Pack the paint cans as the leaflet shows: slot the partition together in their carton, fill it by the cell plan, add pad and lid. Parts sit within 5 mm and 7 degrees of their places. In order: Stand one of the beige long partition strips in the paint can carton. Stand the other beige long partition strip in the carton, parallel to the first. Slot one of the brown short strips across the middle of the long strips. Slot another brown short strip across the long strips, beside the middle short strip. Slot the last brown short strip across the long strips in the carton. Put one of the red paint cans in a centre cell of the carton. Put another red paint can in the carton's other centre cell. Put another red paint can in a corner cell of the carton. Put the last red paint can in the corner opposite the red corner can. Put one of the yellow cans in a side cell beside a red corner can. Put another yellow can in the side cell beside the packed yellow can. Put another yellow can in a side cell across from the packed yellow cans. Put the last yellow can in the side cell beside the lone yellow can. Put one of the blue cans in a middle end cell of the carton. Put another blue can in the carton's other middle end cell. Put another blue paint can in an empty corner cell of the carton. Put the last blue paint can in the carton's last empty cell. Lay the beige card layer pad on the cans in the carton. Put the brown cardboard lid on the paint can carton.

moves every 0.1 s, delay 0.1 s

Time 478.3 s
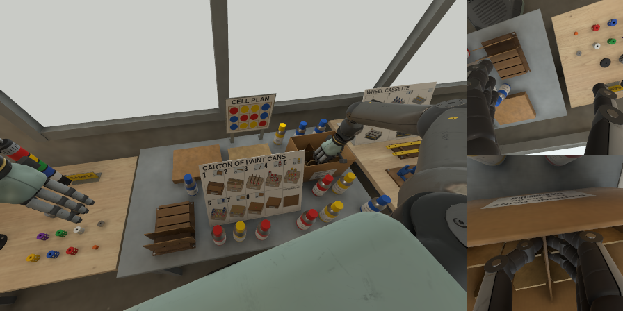C552 R605679375486599497402486484004t500487645i523508647m500509647r477510647e608562315 L382607295500600500402500519126t500576645i523426647m500426647r477426647e356520228

Ri500503500m500503500
Ri500503500r500501500
Rr500501500
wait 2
R499484499
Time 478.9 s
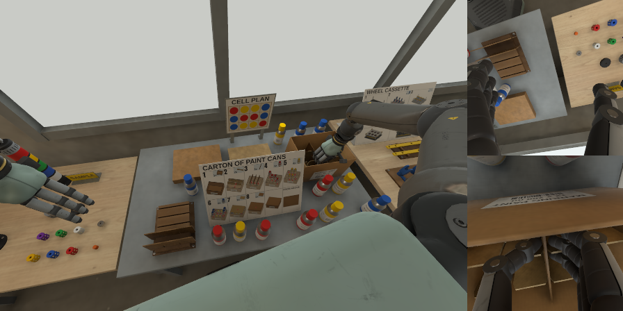C552 R605679375486599497402486484008t500486645i523511647m500512647r477511647e608562315 L382607295500600500402500519126t500576645i523426647m500426647r477426647e356520228

R500468499t500498500i500502500m500502500r500502500
R500452499i500503500r500503500
R499443498t500498500m500502500
R497438498499497500500
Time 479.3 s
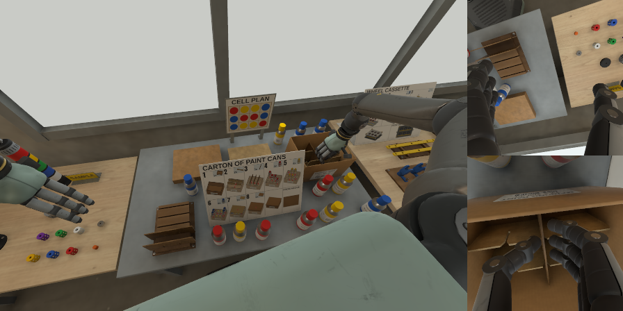C552 R605667375487599498402486484010t500485645i523513647m500513647r477513647e613557311 L382607295500600499402500519126t500576645i523426647m500426647r477426647e356520228

R493438497499494499500
R482440494500492499500
R472445490500490500500
R461454486499489500500e501484498
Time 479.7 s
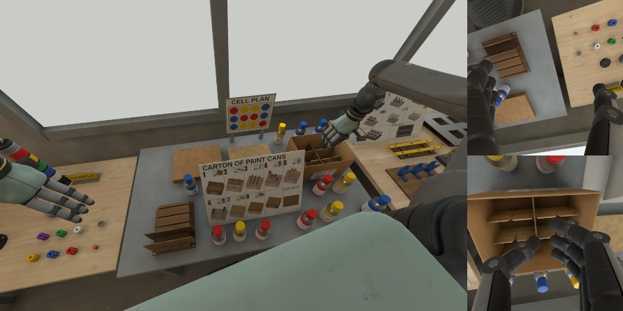C552 R602641374487599497404487477012t500484645i523514647m500514647r477514647e617549306 L382607295500600499402500519126t500576645i523426647m500426647r477426647e356520228

R452464483499489500500e496481503
R445475482500488500500e492480507
R441484480500487500500e490485510
R441492479499487500500e487489514
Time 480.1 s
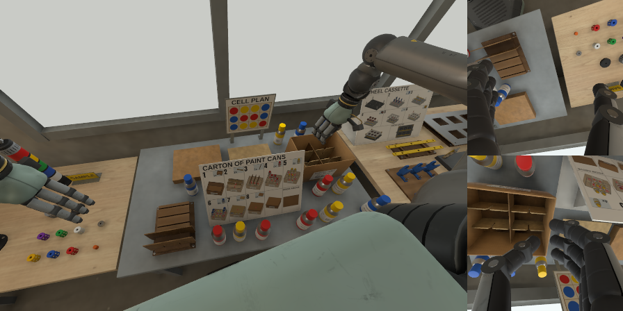C552 R582625368488599495409487461012t500484645i523514647m500514647r477514647e617542305 L382607295500600499402500519126t500576645i523426647m500426647r477426647e356520228

R441498479499487500500e483490518
R441501479500486500500
R441502478500485501500
R441502477500485501500
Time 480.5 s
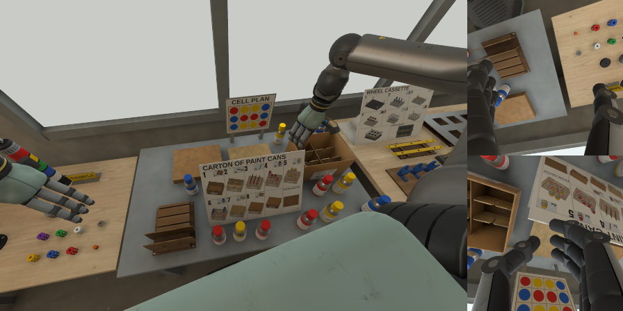C552 R557624360491599493418488443012t500484645i523514647m500514647r477514647e611538312 L382607295500600500402500519126t500576645i523426647m500426647r477426647e356520228

R442502476500486501500
R442502474500485500500e463490526
R443503474500485500500e461489525
R444502472500485501500e457491523
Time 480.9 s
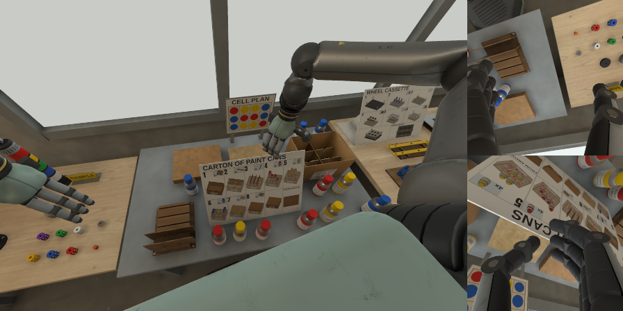C552 R531625350493599491433488427012t500484645i523514647m500514647r477514647e598534322 L382607295500600500402500519126t500576645i523426647m500426647r477426647e356520228

R446502471500485501500
R445502469500485501500
R446503468500485501500
R446503467500485500500
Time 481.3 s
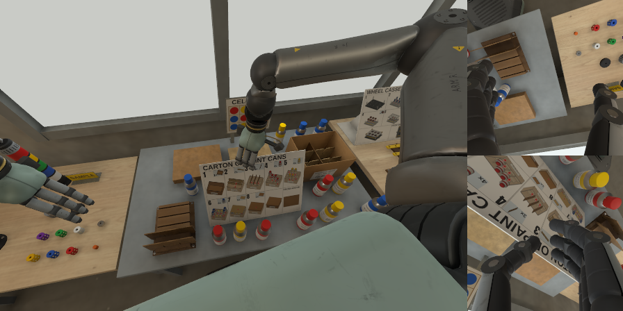C552 R507626338495599490451488413012t500484645i523514647m500514647r477514647e579531332 L382607295500600500402500519126t500576645i523426647m500426647r477426647e356520228

R448502467500485500500e442497511
R449503466500486501500e441497506
R450504465501486501500
R451506465501486501500
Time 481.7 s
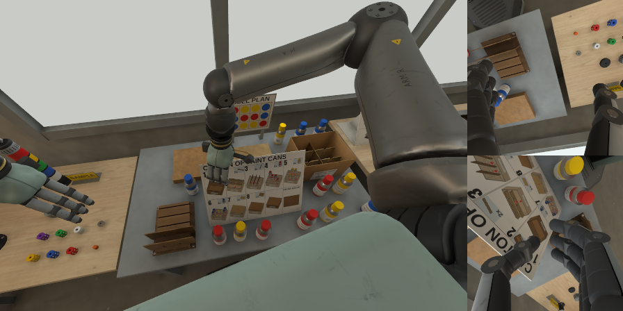C552 R483628325498599489472489405012t500484645i523514647m500514647r477514647e554530337 L382607295500600500402500519126t500576645i523426647m500426647r477426647e357520228

R450510464500487501500
R452517466500488501500
R455524468500488501500
R460533471500488500500e445521484
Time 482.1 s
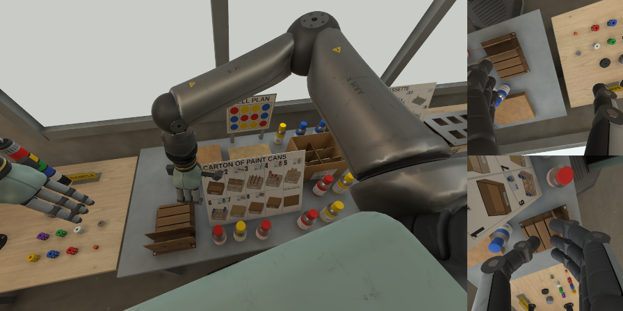C552 R461633310500599489491489401012t500484645i523514647m500514647r477514647e528534336 L382607295500600500402500519126t500576645i523426647m500426647r477426647e357520228

R466542475500489500500e450525482
R475549481500490501500e463535485
R485551488501492501500e475539488 Le500501502
R493545494501494501500e483532490
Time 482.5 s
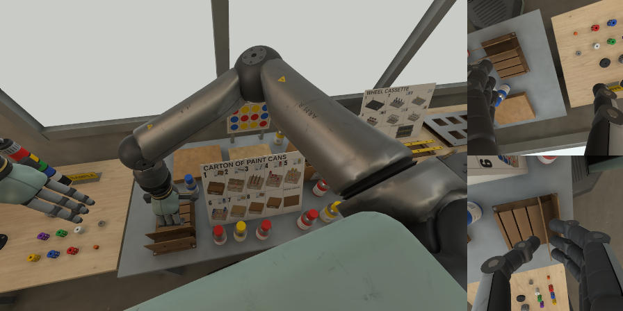C552 R446651300502599489508489401012t500484645i523514647m500514647r477514647e507546330 L382607295500600500402500519126t500576645i523426647m500426647r477426647e357520228

R498532498500495501500
R501516499
hold
hold
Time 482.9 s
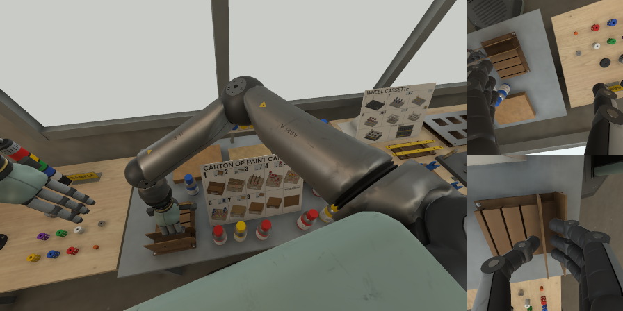C552 R443666298502599489515489402012t500484645i523514647m500514647r477514647e502556326 L383607295500600500402500519126t500576645i523426647m500426647r477426647e357520228

hold
hold
hold
R502499500
R503499500
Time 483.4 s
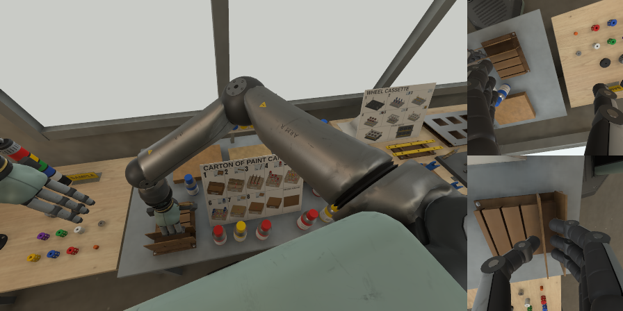C552 R443666298502599489515489402012t500484645i523514647m500514647r477514647e502556327 L382607295500600500402500519126t500576645i523426647m500426647r477426647e357520228

hold
hold
hold
R502510499
R503520499500499500500
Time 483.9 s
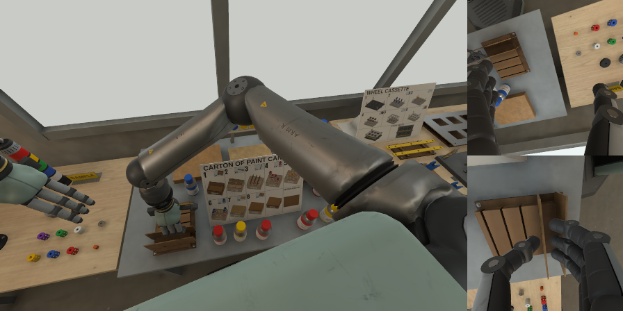C552 R444666299502599489515489402012t500484645i523514647m500514647r477514647e503556327 L382607295500600500402500519126t500576645i523426647m500426647r477426647e357520228

R503521499
R501516499
R501515499
R502513499
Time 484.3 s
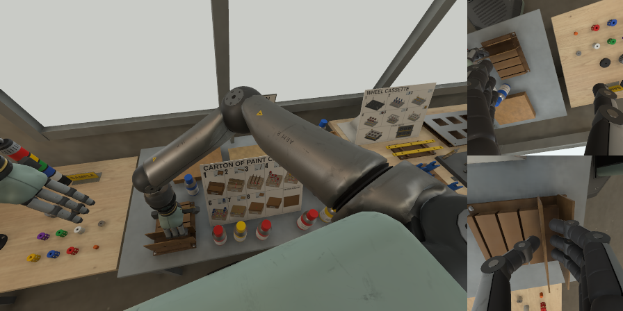C552 R444674298502599489516489402012t500484645i523514647m500514647r477514647e501561325 L382607295500600500402500519126t500576645i523426647m500426647r477426647e357520228

R502508499
hold
R501499500
Rt500501500i500498500m500498500r500498500
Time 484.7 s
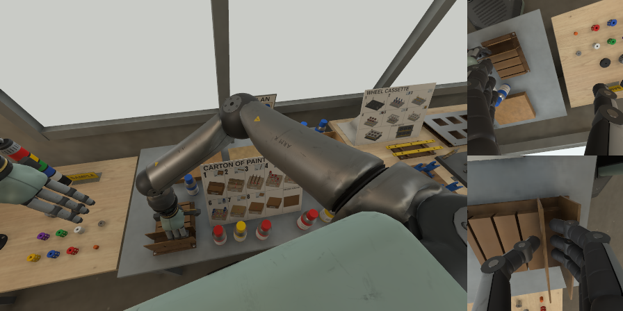C552 R444678298502599489516489402012t500484645i523514647m500514647r477514647e501564325 L382607295500600500402500519126t500576645i523426647m500426647r477426647e357520228

Rt500505500i500494500m500495500r500495500
Rm500495500
Rt500505500i500494500m500495500r500495500
Rt500505500i500494500m500495500r500495500
Rt500505500i500495500m500495500r500495500
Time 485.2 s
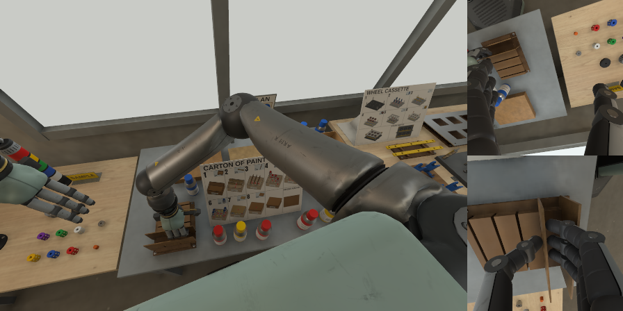C552 R444678298502599489516489402004t500488645i523509647m500510647r477510647e501564325 L382607295500600500402500519126t500576645i523426647m500426647r477426647e357520228

Rt500501500i500499500m500499500r500499500
Rt500503498i500498498m500499499r500499499
Rt500507496i500496497m500497498r500498498
Rt500509496m500496498r500496498
Rt500508496
Ri500495498m500496498
